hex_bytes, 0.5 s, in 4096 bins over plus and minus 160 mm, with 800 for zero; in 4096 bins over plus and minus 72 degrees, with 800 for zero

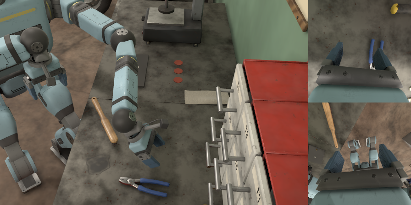R -338 661 769, 0 100 0, -76 0 -65, 94. L 13 858 655, 60 79 -13, -21 0 -98, 82. Camera 951, 0 69 73, 100 -1 0

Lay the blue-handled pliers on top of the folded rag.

800800800800800800000613B4F8AE7E77FB81E220
